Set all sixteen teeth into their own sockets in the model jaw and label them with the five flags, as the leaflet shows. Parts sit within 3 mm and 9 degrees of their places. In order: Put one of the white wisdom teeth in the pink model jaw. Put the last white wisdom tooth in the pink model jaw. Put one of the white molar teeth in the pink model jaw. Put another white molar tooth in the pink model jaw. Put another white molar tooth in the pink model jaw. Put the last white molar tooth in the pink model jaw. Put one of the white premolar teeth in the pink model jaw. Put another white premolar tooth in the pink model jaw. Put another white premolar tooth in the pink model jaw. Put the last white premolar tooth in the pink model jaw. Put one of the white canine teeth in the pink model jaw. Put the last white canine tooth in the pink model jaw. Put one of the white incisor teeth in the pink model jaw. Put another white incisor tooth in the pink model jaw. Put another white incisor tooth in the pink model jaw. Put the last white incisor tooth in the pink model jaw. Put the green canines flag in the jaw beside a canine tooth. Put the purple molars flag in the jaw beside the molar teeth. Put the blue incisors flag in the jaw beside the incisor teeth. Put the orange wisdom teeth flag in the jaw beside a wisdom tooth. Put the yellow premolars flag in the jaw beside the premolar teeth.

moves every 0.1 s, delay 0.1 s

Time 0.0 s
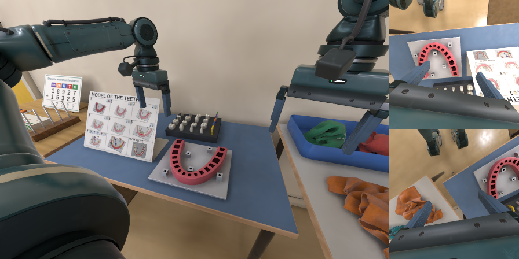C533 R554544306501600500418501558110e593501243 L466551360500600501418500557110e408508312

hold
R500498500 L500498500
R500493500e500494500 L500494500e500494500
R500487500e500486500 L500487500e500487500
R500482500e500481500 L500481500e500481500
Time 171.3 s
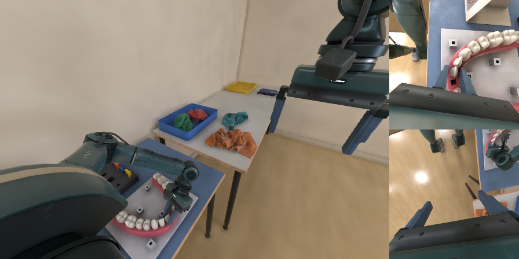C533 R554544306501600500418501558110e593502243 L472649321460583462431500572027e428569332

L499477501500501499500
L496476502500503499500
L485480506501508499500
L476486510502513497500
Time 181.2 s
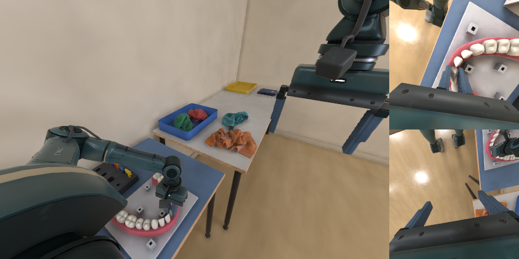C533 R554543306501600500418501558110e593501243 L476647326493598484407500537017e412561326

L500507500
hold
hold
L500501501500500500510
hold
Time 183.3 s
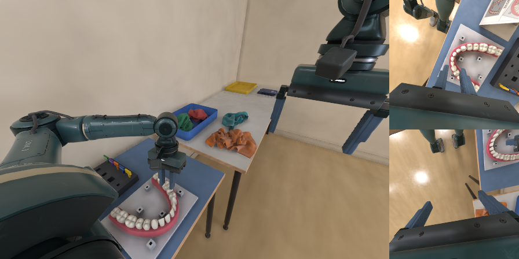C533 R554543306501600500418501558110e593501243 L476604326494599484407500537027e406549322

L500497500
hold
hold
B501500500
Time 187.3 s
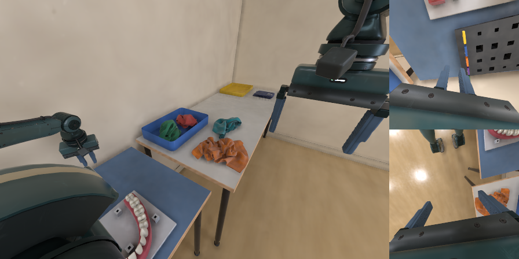C533 R554543306501600500418501558110e593501243 L384613362490598515418500443023e380539281

L448506520505484504500e504503516
L449507519505485505500e505505519
L453508518504486505500e506509521
L457511516504486505500
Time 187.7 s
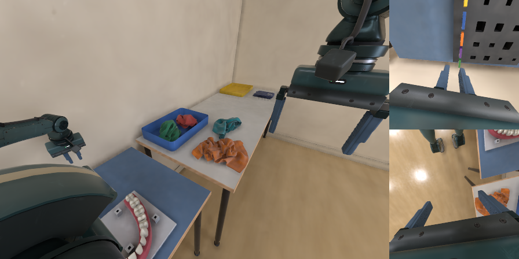C533 R554544306501600500418501558110e593502243 L361616369479596518434500425023e382542287

L468519512503488504500
L480524508502490503500
L491520505502494502500
L498512502
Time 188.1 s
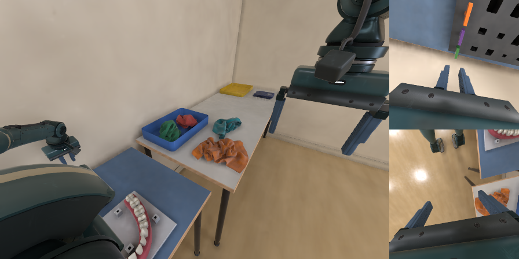C533 R554544306501600500418501558110e593502243 L348625374472594518447500415023e386545297

L500507500500500501500
hold
L501502501
hold
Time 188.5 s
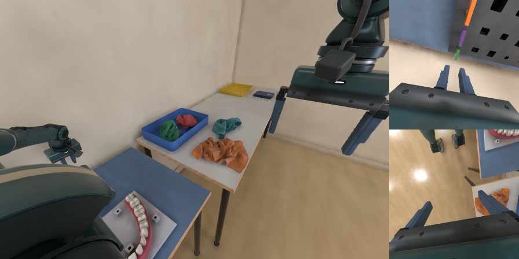C533 R554544306501600500418501558110e593502243 L348627374471594518448500415023e387546299

hold
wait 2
L498508498
L497517497
L498525498500501499500
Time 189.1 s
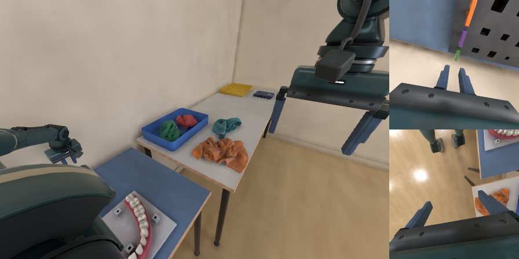C533 R554544306501600500418501558110e593502243 L348629374471594518448500415023e387546300

L500529499
L500527500
L500522500
L500517500
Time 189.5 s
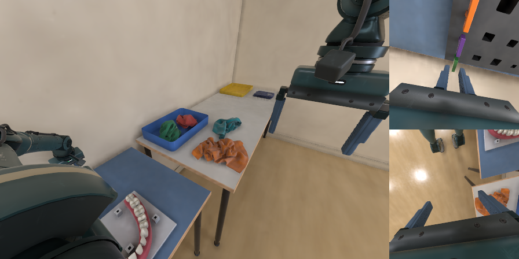C533 R554544306501600500418501558110e593502243 L347640373472594518447500415023e391549307

L500513500
L500507500
hold
L500500500
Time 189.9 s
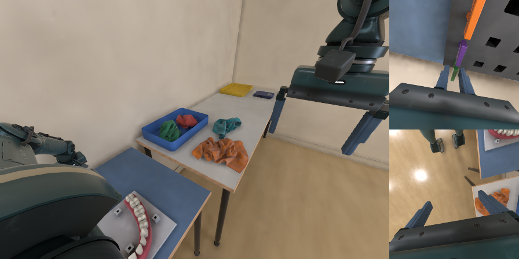C533 R554544306501600500418501558110e593502243 L347646373472594518447500415023e395551311

hold
hold
L500500500500500500484
hold
hold
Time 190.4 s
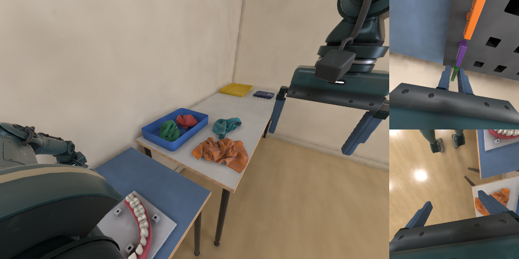C533 R554544306501600500418501558110e593502243 L347646373472594518447500415013e395551311

hold
L500499500
L500492500
L500483500500500500497
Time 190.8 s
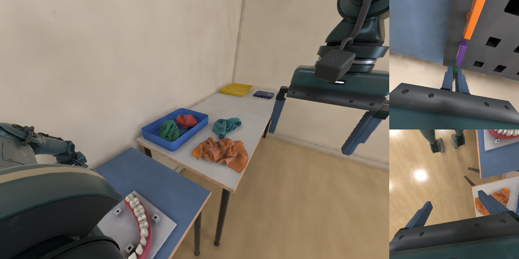C533 R554544306501600500418501558110e593502243 L347646373472594518447500415008e395551311

L500473499
Re499500500 L501468500500502500500e486487479
L501469501500509500500
L502472502500515500500
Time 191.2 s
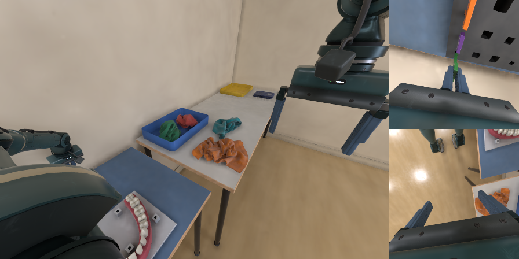C533 R554544306501600500418501558110e593501243 L348633374472594519444500417007e389546303

L503474503500518500500
L504475502500519500500
L507475502500519500500
L509476502500518500500
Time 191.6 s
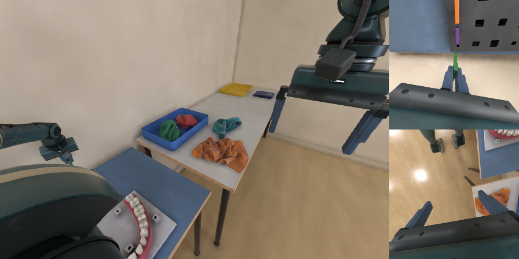C533 R554544306501600500418501558110e593501243 L349622374478594526424500435007e385542296

L511477503500518500500
L514478504500518499500
L518481504500518499500
L521485505500519500500
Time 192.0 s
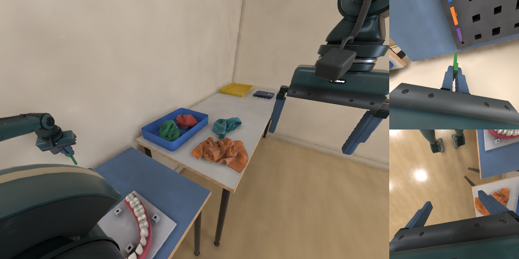C533 R554544306501600500418501558110e593501243 L355612376486594531409500458007e383540290

L524491505500519500500
L526496505500518500500
L526498505500518500500
L527499504500518499500
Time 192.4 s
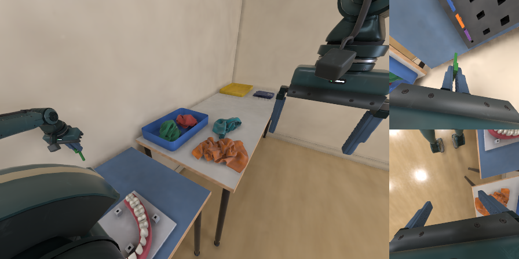C533 R554544306501600500418501558110e593501243 L365608378495594533401500486007e382540288

L528500503500518499500
L528500502500518500500
L527500500500518500500
L527500498500518500500
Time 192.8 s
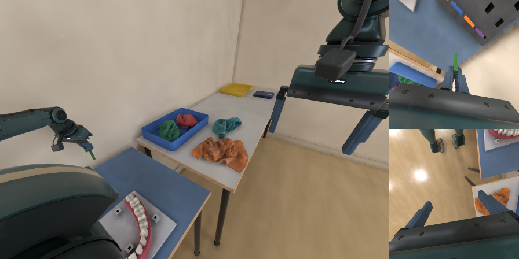C533 R554544306501600500418501558110e593501243 L377608379504594533401500513007e382540288

L527500495500519499500e498506495
L527500493500519499500e498506494
L525500491500518500500e499500495
L524501488500518500500e498500493
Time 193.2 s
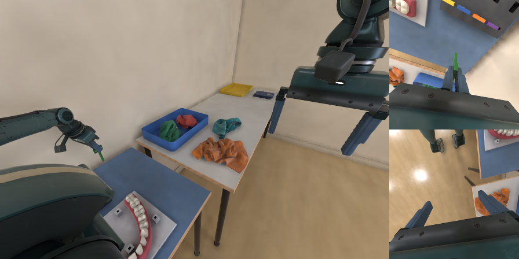C533 R554544306501600500418501558110e593501243 L389608377514594531409500541007e382542286

L523500485500518500500e497502491
L521499483500518499500e498499492
L519500480500518499500
L517500478500519500500
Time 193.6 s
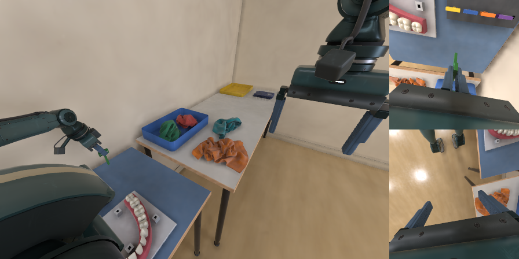C533 R554543306501600500418501558110e593501243 L399607370522594526423500564007e381541283

L514499477500519500500
L512500475499518500500
L510500475500518499500
L508500474500518499500
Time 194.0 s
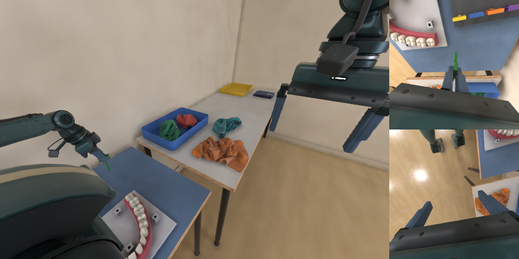C533 R554543306501600500418501558110e593501243 L405607359528594519444500583007e379540277

L506500473500518500500
L505500473499518500500
L504500475499517500500
L503500478500514500500
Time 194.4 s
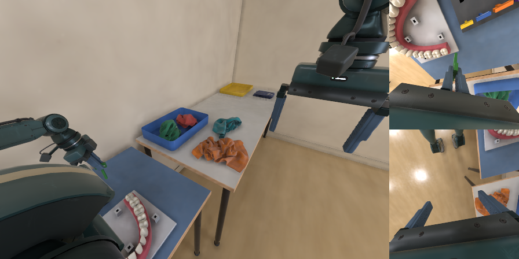C533 R554543306501600500418501558110e593501243 L408607348532594511469500595007e378540270

L502500482500508499500e499503488
L501500486
L500500493500501500500
hold
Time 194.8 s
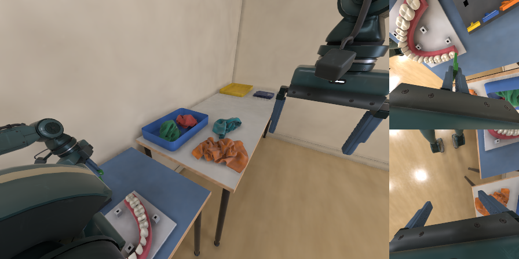C533 R554544306501600500418501558110e593501243 L408608341534594507479500598007e378541265

L500500500
hold
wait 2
B496500500
B485500500
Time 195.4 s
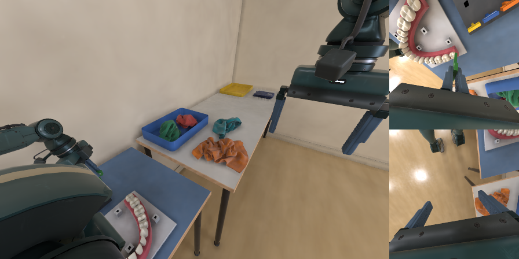C533 R554544306501600500418501558110e593501243 L408608340534594507479500598007e378541264

B469501501
B456501501
B448501501
B445501501
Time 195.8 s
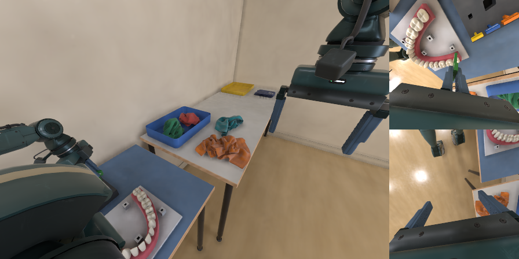C533 R554544306501600500418501558110e593501243 L408608340533594507479500598007e378541264

B448501501
B456500501
B468500501
B484500501
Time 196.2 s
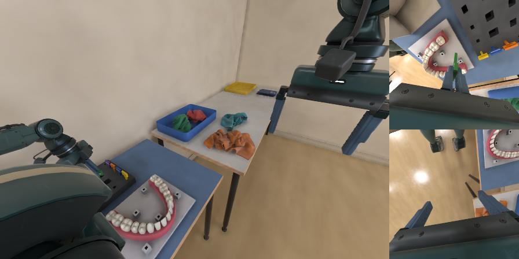C532 R554544306501600500418501558110e594501244 L408608341534594507479500598007e378541264

hold
hold
hold
hold
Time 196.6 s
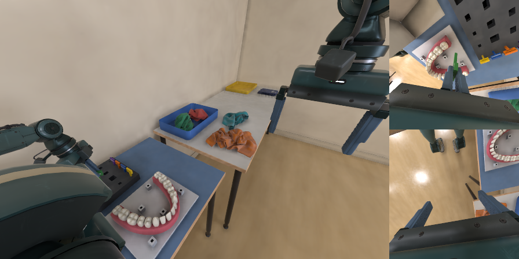C533 R554544306501600500418501558110e593501243 L408608340534594507479500598007e378541264

hold
hold
hold
L502500498500503500500
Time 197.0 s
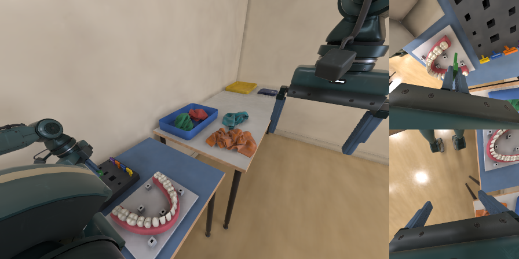C533 R554544306501600500418501558110e593501243 L408608340534594507479500598007e378541264

L505500497500506500500
L509500495500510500500
L512500492500513500500
L514500490500516500500
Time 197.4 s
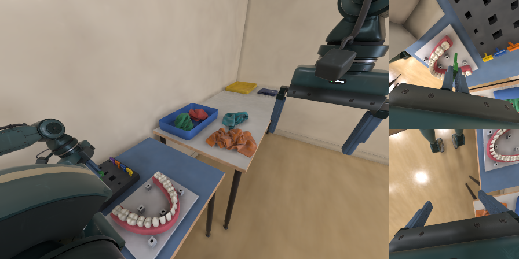C533 R554544306501600500418501558110e593501243 L410608339534594504488500599007e378541265

L515500489500518500500
L515500489500518500500
L515500490500518500500
L515500490500519500500
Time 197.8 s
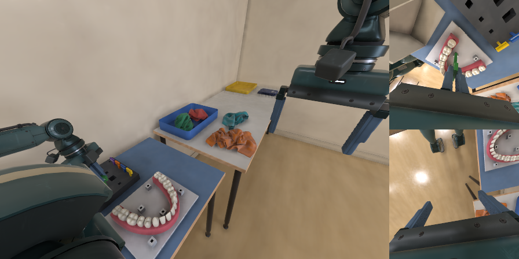C533 R554544306501600500418501558110e593501243 L417608335534594496514500599007e378541266

L515500490500519499500
L515499489499518499500
L515499489499518500500e500503507
L515500490500518500500
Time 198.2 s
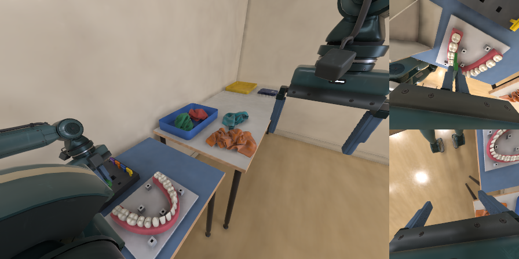C533 R554544306501600500418501558110e593501243 L424608330532594486541500591007e378541270

L514500491500518500500
L514500490500518500500
L514500490500518500500
L514500489500518500500
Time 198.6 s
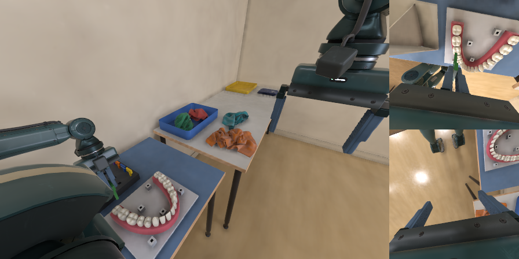C533 R554543306501600500418501558110e593501243 L430608326526594478565500576007e379541274

L514500490500518500500
L514500490500518499500
L514500490500518499500
L514500491500518500500
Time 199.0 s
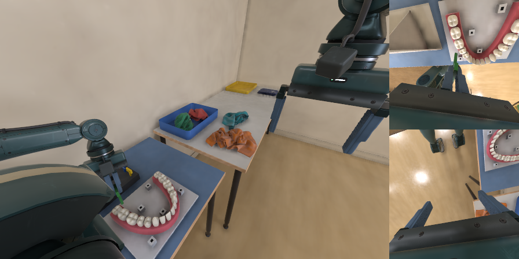C533 R554543306501600500418501558110e593501243 L436608321519594471583500555007e380541279

L514500491500518500500
L514500490500518500500
L514500490500518500500
L514500491500518500500
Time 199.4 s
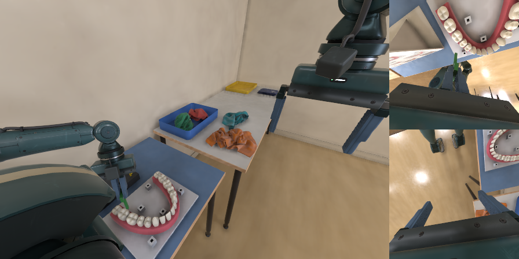C533 R554543306501600500418501558110e593501243 L442608317510594468595500530007e381542286

L513500491500518500500
L513500491500518500500
L514500491500518500500
L514500491499518500500
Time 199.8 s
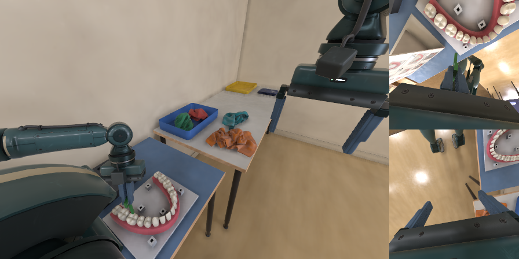C533 R554543306501600500418501558110e593501243 L449608313501594466600500503007e384543294

L514500492500518500500
L513501492500518499500
L513502491500518500500
L513504492500518500500
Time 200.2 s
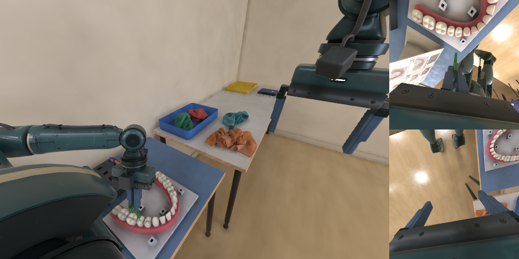C533 R554543306501600500418501558110e593501243 L455608309492594467597500475007e389544303

L512506493500517500500
L510509494499516500500
L507511496500514500500
L504511498500509499500
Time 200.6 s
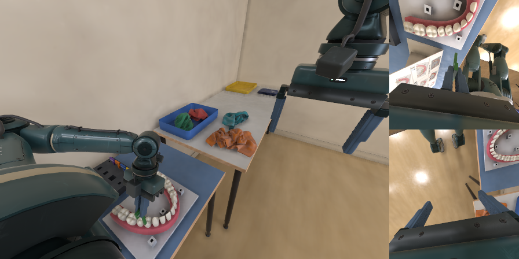C533 R554543306501600500418501558110e593501243 L460611306483594470587500450007e396547313

L502510499
L500508500
L500504500
hold
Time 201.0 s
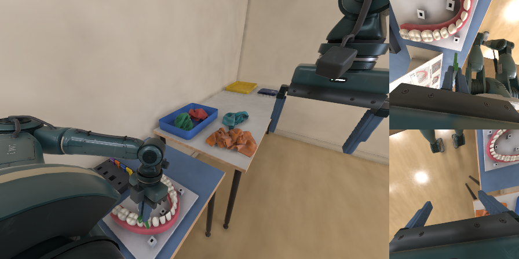C533 R554543306501600500418501558110e593501243 L461615305481594472583500444007e398549315

hold
L500500500
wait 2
L500507500e502499503
L499515500500500501500e504500504
L499521500e505502506
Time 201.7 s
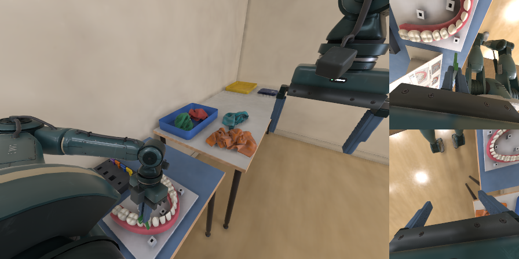C533 R554543306501600500418501558110e593501243 L461617305481594472583500444007e398549316

L499525500
L499527501
L499528500
L499522500
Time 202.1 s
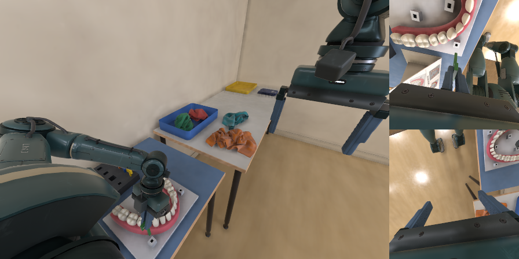C533 R554544306501600500418501558110e593501243 L461628306480594471583500444007e401551318

L499513500
L500507500
hold
L500501501
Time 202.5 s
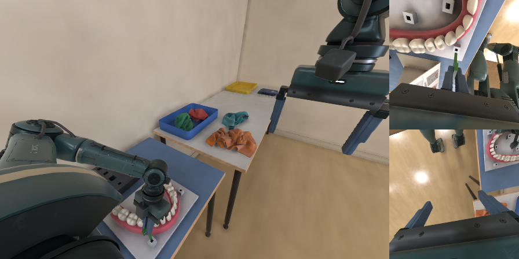C533 R554544306501600500418501558110e593501243 L460635306480594472583500444007e402553319

hold
L500500500
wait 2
L501505500
L501510501
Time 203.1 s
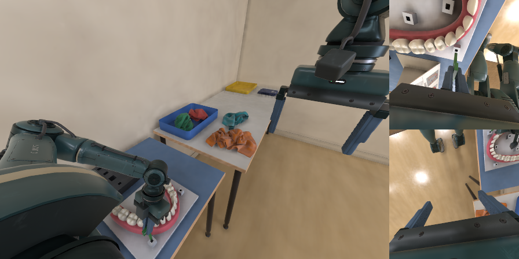C533 R554544306501600500418501558110e593501243 L460635306480594472583500444007e403553319

L501510501
L500508500
L500507500
L500506500
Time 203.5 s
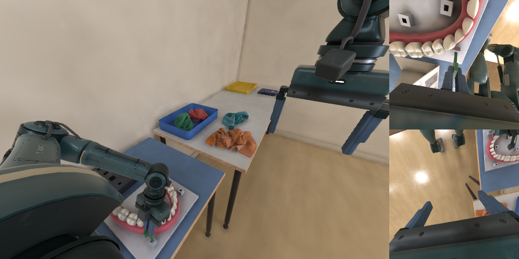C533 R554544306501600500418501558110e593501243 L461639306480594472583500444007e404554321

L500504500
hold
hold
hold
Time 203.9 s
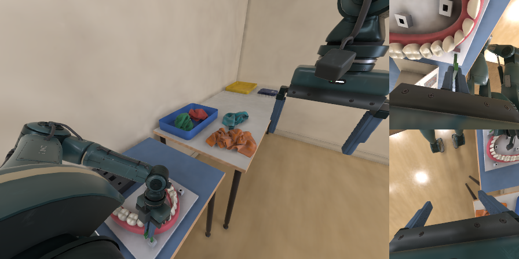C533 R554544306501600500418501558110e593501243 L461641306480594472583500444007e405555321

L500504501
L500509501
L500511500
L501509500
